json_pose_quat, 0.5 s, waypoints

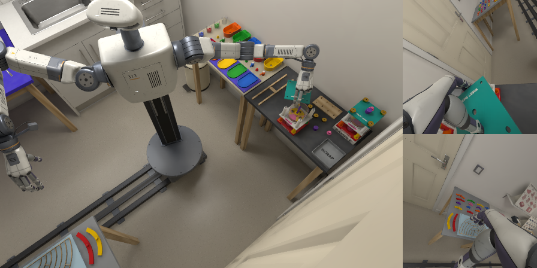R 391 -487 405, 0 0 -100, 100 0 0, 96, tips 15 -12 123, 21 106 124, 4 106 125, -13 107 122, -28 104 102. L 268 724 196, 6 9 -99, -82 58 0, 84, tips 15 4 125, 24 -97 127, 6 -95 125, -10 -43 55, -22 -42 51. Base. Camera 891 60 1276, -46 9 -88, 30 95 -6
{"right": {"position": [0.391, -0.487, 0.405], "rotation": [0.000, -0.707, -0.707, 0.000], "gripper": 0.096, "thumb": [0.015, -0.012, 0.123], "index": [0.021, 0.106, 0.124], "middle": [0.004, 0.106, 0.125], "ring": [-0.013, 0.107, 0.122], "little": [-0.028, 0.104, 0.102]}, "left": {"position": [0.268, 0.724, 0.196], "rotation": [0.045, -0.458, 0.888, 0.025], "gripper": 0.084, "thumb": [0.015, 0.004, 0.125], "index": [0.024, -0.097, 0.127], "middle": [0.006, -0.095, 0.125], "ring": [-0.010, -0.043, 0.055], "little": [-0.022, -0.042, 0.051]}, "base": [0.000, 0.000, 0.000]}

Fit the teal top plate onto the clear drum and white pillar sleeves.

{"right": {"position": [0.390, -0.487, 0.405]}, "left": {"position": [0.312, 0.707, 0.196], "rotation": [0.049, -0.285, 0.957, 0.017], "gripper": 0.069, "thumb": [0.015, -0.007, 0.126], "index": [0.024, -0.095, 0.127], "middle": [0.006, -0.085, 0.125]}}
